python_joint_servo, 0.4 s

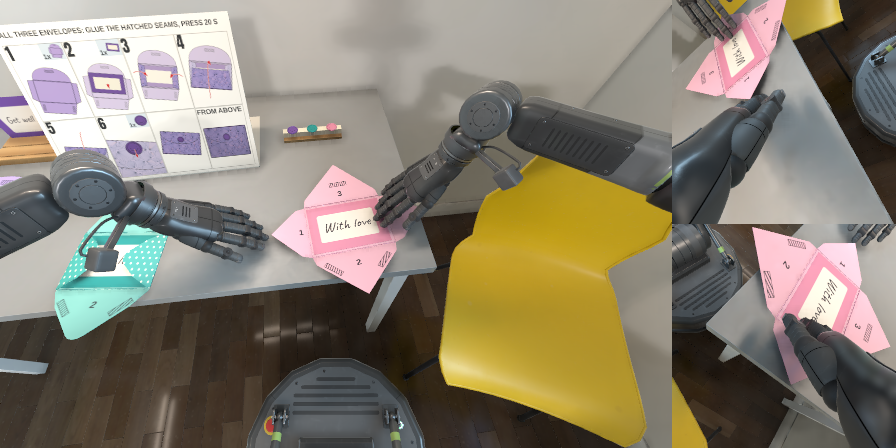R joints 92 47 -90 98 98 -75 -51, 477 -194 25, 6 -34 -94, -16 93 -34, 31, tips 56 103 75, 27 144 97, 5 155 100, -18 145 97, -40 123 85. L joints 67 71 -68 121 91 -64 -31, 381 244 13, -4 17 -99, -23 96 17, 30, tips 55 -104 75, 27 -144 97, 4 -153 101, -18 -145 98, -40 -123 85. Torso joints 186. Base. Head 0 49. Camera 147 1 494, 53 0 -85, 0 -100 0
right.servo_j([1.610, 0.812, -1.572, 1.710, 1.708, -1.303, -0.882])
right.gripper.move(0.031)
right.move_thumb(0.056, 0.103, 0.075)
right.move_index(0.027, 0.144, 0.097)
right.move_middle(0.005, 0.155, 0.100)
right.move_ring(-0.018, 0.145, 0.097)
right.move_little(-0.040, 0.123, 0.085)
left.servo_j([1.167, 1.244, -1.180, 2.119, 1.588, -1.123, -0.547])
left.gripper.move(0.030)
left.move_thumb(0.055, -0.104, 0.075)
left.move_index(0.027, -0.144, 0.097)
left.move_middle(0.004, -0.153, 0.101)
left.move_ring(-0.018, -0.145, 0.098)
left.move_little(-0.040, -0.123, 0.085)
torso.move(0.186)
base.move(0.000, 0.000, 0.000)
head.move(-0.001, 0.851)

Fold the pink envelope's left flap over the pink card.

right.servo_j([1.599, 0.814, -1.575, 1.702, 1.701, -1.296, -0.893])
right.gripper.move(0.030)
right.move_thumb(0.056, 0.104, 0.075)
right.move_middle(0.004, 0.153, 0.102)
left.servo_j([1.217, 1.187, -1.217, 2.125, 1.557, -1.133, -0.476])
left.move_index(0.027, -0.143, 0.096)
left.move_ring(-0.018, -0.144, 0.097)
